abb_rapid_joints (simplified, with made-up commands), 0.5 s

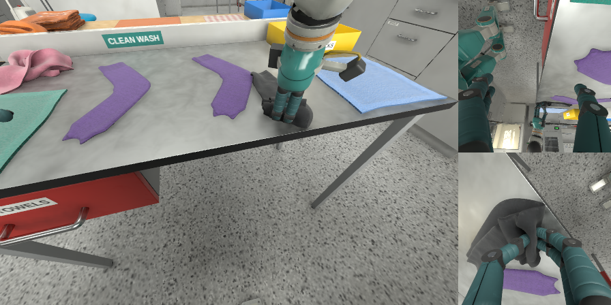R joints 107 50 -125 114 71 -52 -50, 431 -210 826, 21 -17 -96, -76 60 -27, 7, tips 0 -16 147, 12 9 148, -12 9 148. L joints -59 139 34 109 -13 34 -14, 362 240 902, 0 -58 -81, 100 0 0, 126, tips 0 75 145, 12 -74 147, -12 -74 147. Torso joints 482. Base. Head -15 50. Camera 182 -20 1032, 62 -17 -77, -26 -97 0
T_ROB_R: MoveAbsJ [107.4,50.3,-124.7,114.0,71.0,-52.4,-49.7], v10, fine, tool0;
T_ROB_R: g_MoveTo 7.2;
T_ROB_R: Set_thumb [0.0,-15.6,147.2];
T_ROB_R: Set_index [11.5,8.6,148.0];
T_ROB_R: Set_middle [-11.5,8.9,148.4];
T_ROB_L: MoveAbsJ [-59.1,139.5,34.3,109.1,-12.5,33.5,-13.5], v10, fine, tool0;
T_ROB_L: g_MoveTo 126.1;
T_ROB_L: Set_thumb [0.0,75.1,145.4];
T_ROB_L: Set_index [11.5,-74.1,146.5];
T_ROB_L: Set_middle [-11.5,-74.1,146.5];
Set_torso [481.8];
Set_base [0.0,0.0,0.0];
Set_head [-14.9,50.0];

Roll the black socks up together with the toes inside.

T_ROB_R: MoveAbsJ [107.2,50.1,-124.7,114.1,70.8,-52.4,-49.4], v10, fine, tool0;
T_ROB_R: g_MoveTo 0.0;
T_ROB_R: Set_thumb [0.0,0.4,140.9];
T_ROB_R: Set_index [11.5,-3.7,142.8];
T_ROB_R: Set_middle [-11.5,-4.1,142.8];
Set_base [0.1,-0.1,0.0];
Set_head [-14.9,49.9];
